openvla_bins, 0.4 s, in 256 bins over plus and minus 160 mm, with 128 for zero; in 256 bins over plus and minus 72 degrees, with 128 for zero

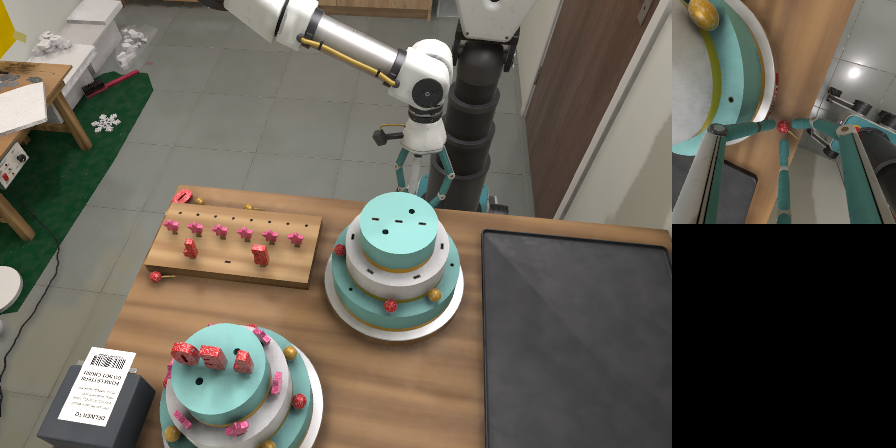R 165 -32 1010, 4 78 62, 38 -59 71, 28, tips 0 -21 200, 18 10 200, -18 10 199. Base. Camera 1638, -4 -61 -79

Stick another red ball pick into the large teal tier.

129 131 130 128 128 128 41 128 128 128 128 128 128 128 128 128 128 128 128
